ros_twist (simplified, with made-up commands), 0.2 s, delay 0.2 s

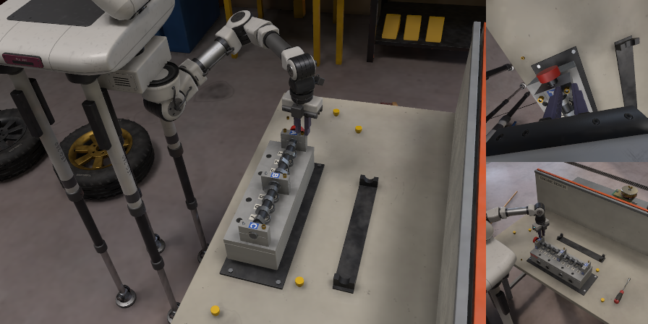R 672 53 1014, -1 -1 -100, 99 -16 -1, 19. Base. Camera 1005 -1088 1997, -32 66 -68, 93 34 -11

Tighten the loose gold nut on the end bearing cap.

twist: {linear: {x: 0.000, y: 0.000, z: 0.000}, angular: {x: 0.00, y: 0.00, z: 0.00}}
gripper: {position: 0.000}
cmd_vel: {linear: {x: 0.000, y: 0.000}, angular: {z: 0.00}}
